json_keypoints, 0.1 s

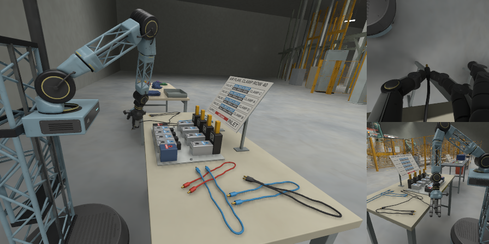R 368 453 827, -19 36 -91, -16 90 39, 6, tips 0 -15 175, 30 99 174, 0 13 177, -30 99 175. Base. Camera 377 -852 1309, 27 91 -32, 96 -27 5
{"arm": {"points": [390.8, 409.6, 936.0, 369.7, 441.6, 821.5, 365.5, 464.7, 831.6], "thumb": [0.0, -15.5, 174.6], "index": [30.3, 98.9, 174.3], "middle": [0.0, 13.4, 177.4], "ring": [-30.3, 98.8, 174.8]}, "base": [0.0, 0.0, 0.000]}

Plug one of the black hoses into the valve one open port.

{"arm": {"points": [388.7, 411.6, 962.7, 368.2, 444.3, 848.7, 364.8, 462.5, 856.2], "thumb": [0.0, 14.4, 157.9], "index": [30.3, 94.3, 176.2], "middle": [0.0, -32.0, 146.8], "ring": [-30.3, 96.7, 175.4]}, "base": [0.1, 0.0, 0.000]}
